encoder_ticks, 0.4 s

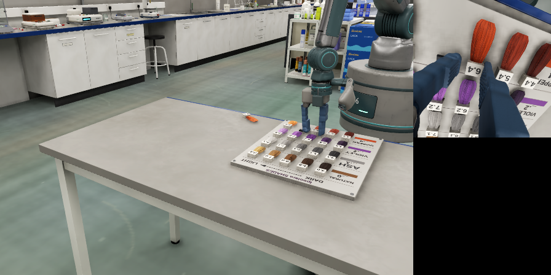R joints -9 44 125 23 13 -45, 439 88 26, -3 8 -100, -52 85 9, 35. Torso joints 264. Base. Camera 1277 927 478, -40 -83 -39, -90 43 0
1944,2547,3472,2313,2195,1534,35,264,0,0,2048

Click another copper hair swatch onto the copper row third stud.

1974,2484,3481,2254,2243,1644,35,264,0,0,2048
